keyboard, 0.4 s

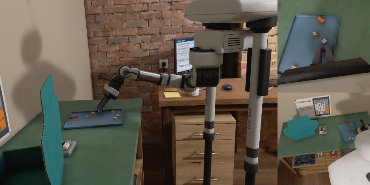R -221 439 1315, -59 76 -27, -41 1 91, 13. Base. Camera 475, -1 27 96, 100 5 0

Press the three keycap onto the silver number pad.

> a13 r55 s52 e4 x13
